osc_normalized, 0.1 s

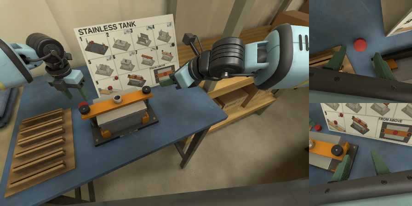R 548 -88 151, 52 52 -68, 71 -71 0, 47. L 578 272 62, 0 -1 -100, -20 -98 1, 62. Base. Head -5 50. Camera 180 -7 466, 64 -6 -77, -9 -100 0

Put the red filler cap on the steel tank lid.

[0.000, 0.000, 0.000, 0.000, 0.000, 0.000, 0.15, -0.001, 0.001, -0.056, 0.001, 0.001, 0.017, -0.13, 0.000, 0.000, 0.000, 0.000, 0.000]
